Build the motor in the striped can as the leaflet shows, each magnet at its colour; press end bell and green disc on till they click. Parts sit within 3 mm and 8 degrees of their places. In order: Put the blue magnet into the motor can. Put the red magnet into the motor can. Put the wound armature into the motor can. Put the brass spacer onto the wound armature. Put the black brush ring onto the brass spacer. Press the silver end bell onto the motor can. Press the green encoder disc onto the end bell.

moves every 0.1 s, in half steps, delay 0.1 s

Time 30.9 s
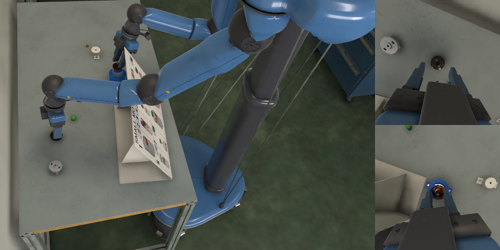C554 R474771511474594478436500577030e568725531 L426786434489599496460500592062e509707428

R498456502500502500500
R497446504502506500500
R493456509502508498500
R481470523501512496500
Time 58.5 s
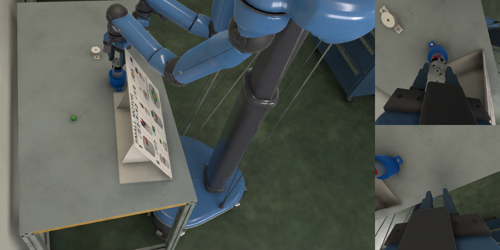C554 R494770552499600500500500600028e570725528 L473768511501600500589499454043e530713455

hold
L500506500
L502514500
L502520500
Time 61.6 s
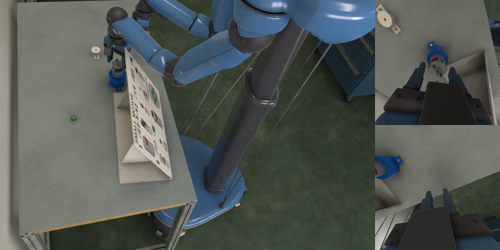C554 R494770552500600500500500600028e570725528 L473771511500600499589499454060e530713455

L496440499500490500500
L487426492500474500500
L473426481500458500500
L453442466500450500500
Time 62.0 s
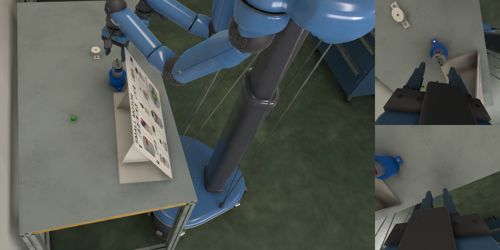C554 R494770552499600500500500600028e570725528 L471758509500600500594500467060e529712455

L436460454500446500480
L424482445500444500500
L420500440500444500500
L423516435500444500500
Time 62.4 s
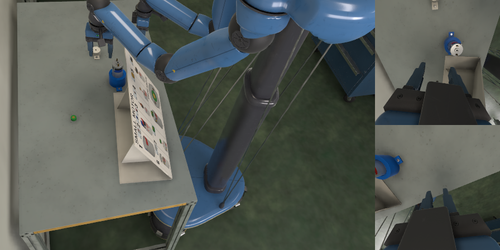C554 R494770552499600500500500600028e570725528 L456751499500600500600500509058e521709454

L429526433500442500500
L442538427498440500500
L454544423498440502500
L467552420500442502500
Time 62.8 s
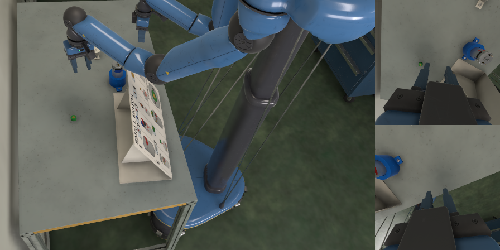C554 R494770552499600500500500600028e570725528 L442757483501600500586499552040e513706448

L479558420500444500500
L490566423500444500500
L495570430498444502500
L496570442498446502500
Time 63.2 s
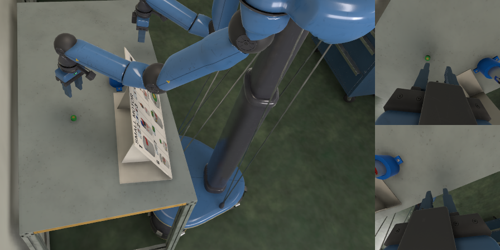C554 R494770552499600500500500600028e570725528 L437771465501600500555499584040e512708440

L496566456500450500500
L501556474500460500500
L500544488500472502500
L499532496500482502500
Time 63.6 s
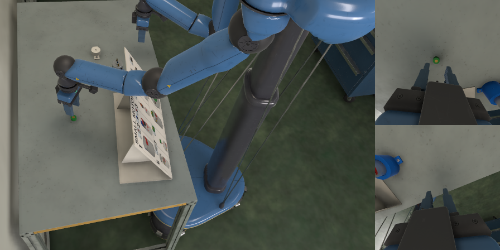C554 R494770552499600500500500600028e570725528 L437785457500600500523500597040e512709436

L500522498500490500500
hold
L502502500
hold
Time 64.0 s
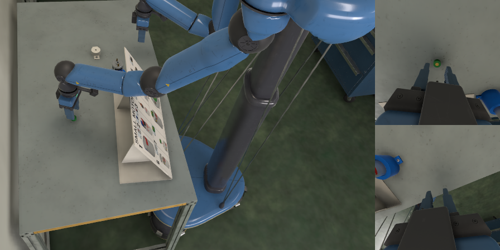C554 R494770552499600500500500600028e570725528 L437789457500600500517500599040e511708436

hold
L500512500
L502526500
L502530500
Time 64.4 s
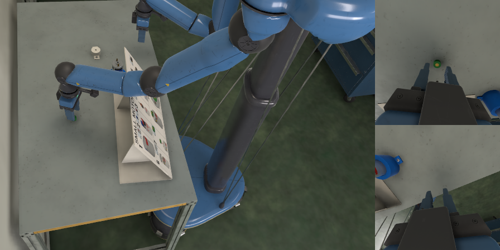C554 R494770552499600500500500600028e570725528 L437791457500600500517500599040e511708437

L500528500
L498520500
L500512500
L500506500
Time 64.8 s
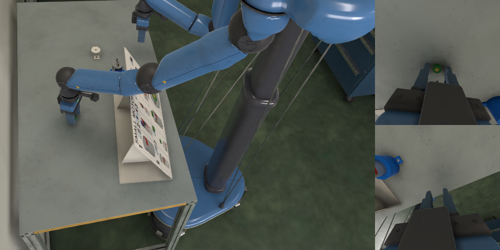C554 R494770552500600500500500600028e570725528 L437797457500600500517500599040e508705437

hold
hold
L502498500498500500460
hold
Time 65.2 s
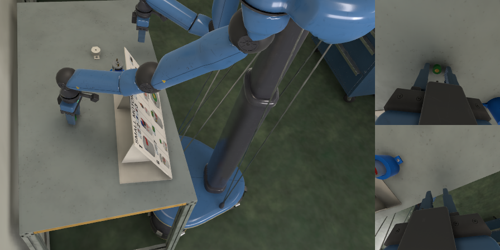C554 R494770552499600500500500600028e570725528 L437797457500600500517500599040e507705438

L500500500500500500500
hold
hold
hold
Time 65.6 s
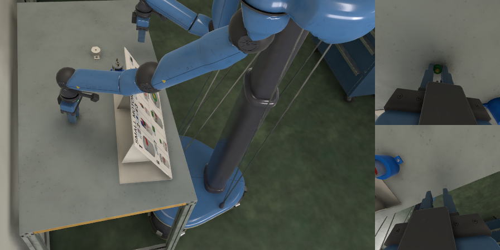C554 R494770552500600500500500600028e570725528 L437797457500600500517500599021e507705438

hold
hold
L500472502500490500500
L497444508500478500500
L491428527500464500500
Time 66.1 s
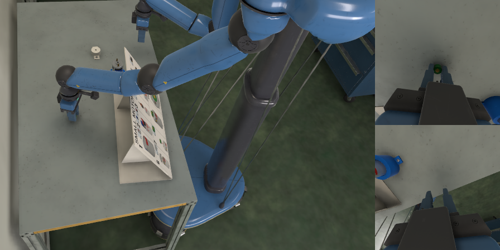C554 R494770552500600500500500600028e570725528 L437793457500600500511500599021e509706437

L486420546500454500500
L480422561500452500500
L477430570500454500500
L478438576500456500500
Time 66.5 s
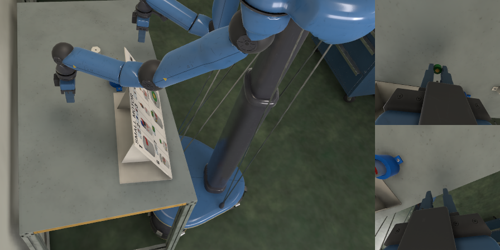C554 R494770552499600500500500600028e570725528 L433777468500600500478500597021e509705441

L482442579500456500500
L492442582502452500500
L509442582502450500500
L530446577500448500500
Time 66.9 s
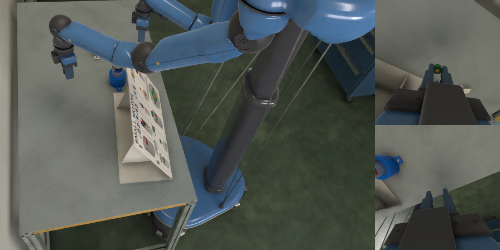C554 R494770552500600500500500600028e570725528 L430763486500600500445500583021e503697450

L551450568500446500500
L569458553500448500500
L584468541500450498500
L591478535500452498500
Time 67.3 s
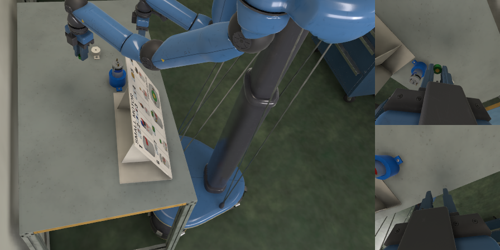C554 R494770552500600500500500600028e570725528 L443753500499600500417500555021e509699456

L595488532500456500500
L595504532500456500500
L589518531502456498500
L570536523502458498500
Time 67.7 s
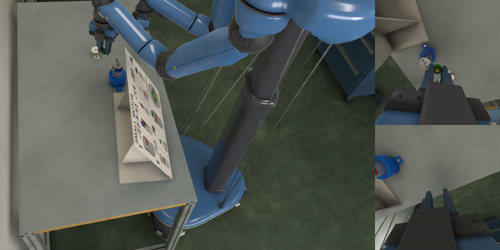C554 R494770552500600500500500600028e570725528 L464752507500600500403500524021e522708457

R500500500 L548550516500462500500
L527548509500470500500
L510538503500478500500
L502522502500488500500
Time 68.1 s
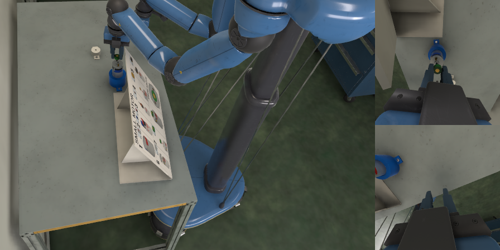C554 R494770552499600500500500600028e570725528 L473761510500600500400500498021e529712455

L500506500500496500500
L500498500
hold
L502500500
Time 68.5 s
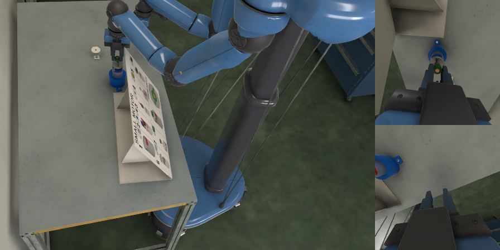C554 R494770552500600500500500600028e570725528 L473763510500600500400500494021e530713455

L500506502
L500510502
L500512502
L500512502
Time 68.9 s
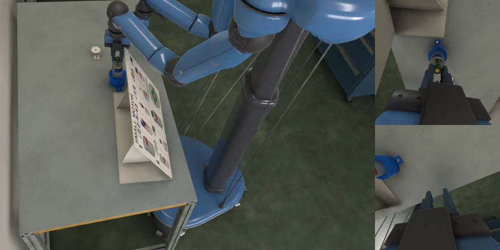C554 R494770552500600500500500600028e570725528 L473765511500600500400500494021e530713455

L500508502
L500504502
hold
hold
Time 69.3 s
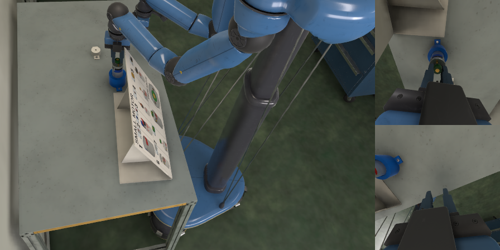C554 R494770552499600500500500600028e570725528 L473767511500600500400500494021e530713455

L500506498
L500512498
L502514500
L502518500
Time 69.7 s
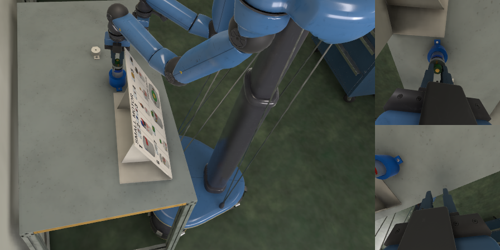C554 R494770552499600500500500600028e570725528 L473768511500600500400500494021e530713455

L502526500
L500530500500500498500
L500528498
L500520498
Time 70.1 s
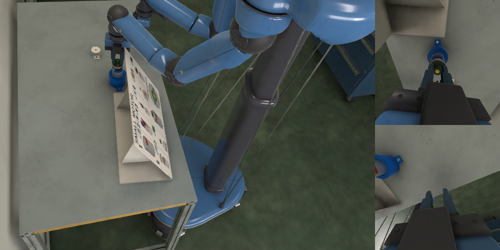C554 R495770552499600500500500600028e570725528 L473769511500600500400500494022e529712456

L502510498
L502498498
L500484498
L500474498
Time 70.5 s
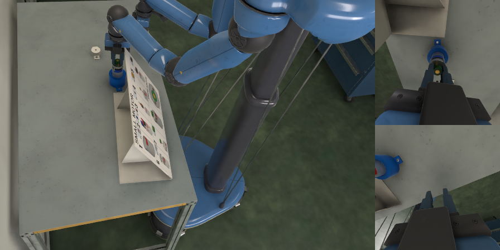C554 R494770552500600500500500600028e570725528 L473769511500600500400500494021e530713455

L500476500
L502488500
hold
L502494500
